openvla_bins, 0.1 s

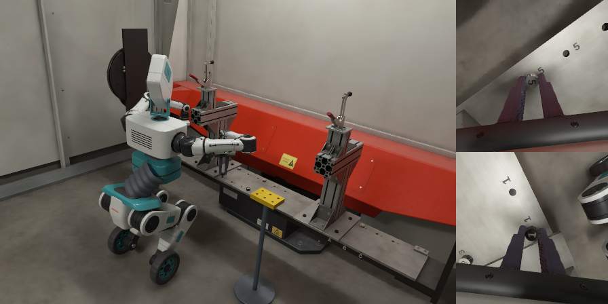R -32 129 2156, -7 91 41, -97 2 -23, 24. L -333 -92 2599, -7 91 41, 35 41 -84, 23. Base. Camera 1043, 7 -91 -41

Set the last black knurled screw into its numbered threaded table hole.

128 130 129 128 128 128 27 128 130 129 128 128 128 27 128 128 128
